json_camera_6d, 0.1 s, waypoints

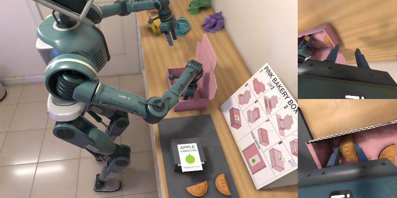R 166 3 1193, -17 67 72, -10 -74 67, 45. L 129 -314 1268, 33 73 60, 42 -68 60, 50. Base. Camera 917, -3 -67 -74
{"right": {"position": [0.166, 0.003, 1.193], "rotation": [-0.981, -0.038, -0.190, -0.100, -0.739, 0.666], "gripper": 0.045}, "left": {"position": [0.129, -0.314, 1.268], "rotation": [-0.849, -0.054, 0.525, 0.415, -0.682, 0.602], "gripper": 0.050}, "base": [0.000, 0.000, 0.000]}

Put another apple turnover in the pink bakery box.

{"right": {"position": [0.166, 0.003, 1.193], "rotation": [-0.983, -0.033, -0.178, -0.096, -0.739, 0.666], "gripper": 0.056}, "left": {"position": [0.129, -0.315, 1.268], "rotation": [-0.849, -0.054, 0.525, 0.415, -0.682, 0.602], "gripper": 0.050}, "base": [0.000, 0.000, 0.000]}
